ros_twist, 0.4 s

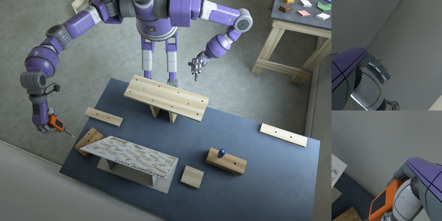R 715 -318 333, 2 5 -100, 100 -7 1, 35, tips 3 18 123, 17 66 124, 5 70 125, -15 69 122. L 339 282 230, 100 -1 1, 1 22 -97, 44, tips 15 -17 125, 21 -76 125, 4 -76 125, -12 -77 121. Base. Camera 978 285 1194, -40 -12 -91, -13 99 -8

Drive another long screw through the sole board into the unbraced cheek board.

right_twist: {linear: {x: 0.000, y: 0.000, z: 0.000}, angular: {x: 0.00, y: 0.00, z: 0.00}}
right_gripper: {position: 0.020}
right_thumb: {thumb_x: 0.000, thumb_y: 0.000, thumb_z: 0.000}
right_index: {index_x: 0.000, index_y: 0.000, index_z: 0.000}
right_middle: {middle_x: 0.000, middle_y: 0.000, middle_z: 0.000}
right_ring: {ring_x: 0.000, ring_y: 0.000, ring_z: 0.000}
left_twist: {linear: {x: 0.000, y: 0.000, z: 0.000}, angular: {x: 0.00, y: 0.00, z: 0.00}}
left_gripper: {position: 0.044}
left_thumb: {thumb_x: 0.000, thumb_y: 0.000, thumb_z: 0.000}
left_index: {index_x: 0.000, index_y: 0.000, index_z: 0.000}
left_middle: {middle_x: 0.000, middle_y: 0.000, middle_z: 0.000}
left_ring: {ring_x: 0.000, ring_y: 0.000, ring_z: 0.000}
cmd_vel: {linear: {x: -0.108, y: 0.031}, angular: {z: 0.017}}
